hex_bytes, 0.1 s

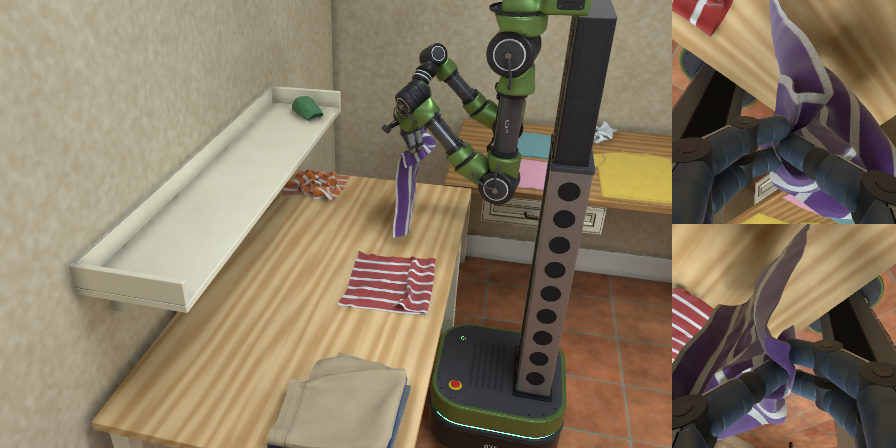R 263 826 2010, 6 96 -27, 81 11 57, 0, tips 0 -5 141, 12 8 145, -12 8 144. L 217 829 1843, 20 96 19, -38 -10 92, 0, tips 0 5 141, 12 -5 144, -12 -7 144. Base. Camera 1182, -1 51 86, 100 2 0

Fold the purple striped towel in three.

800800800800800800FFF800800800800800800800800800800800800800800800FFF800800800800800800800800800800800800
